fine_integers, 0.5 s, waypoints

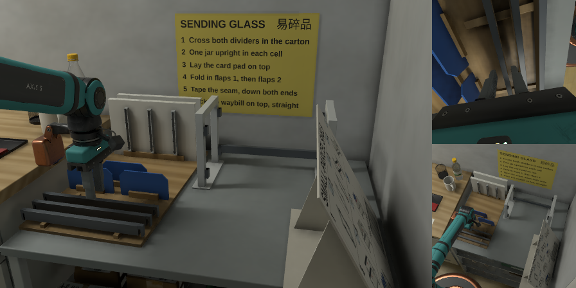R 502 211 66, 0 0 -100, -91 -42 0, 29. Base. Camera 33 -552 509, 71 60 -36, 64 -77 -2
50238,21130,6625,-26504,16865,-86,2938,0,0,0

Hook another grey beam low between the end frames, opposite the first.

50259,21141,3669,-26499,16867,-89,2938,-19,13,-2
